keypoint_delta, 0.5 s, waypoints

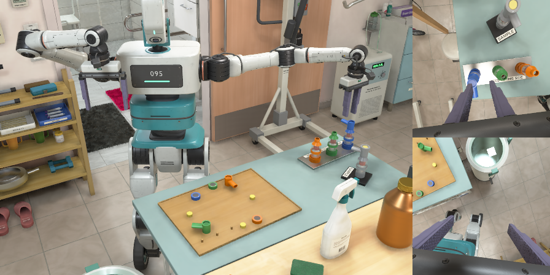R -376 669 1412, 0 100 0, -100 0 4, 128. L 597 831 1648, 0 100 0, -85 0 -53, 40. Base. Camera 1030, -1 50 87, 100 2 0

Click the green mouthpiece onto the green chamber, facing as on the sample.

R500500500 L348523373504499487496500512 B500500500
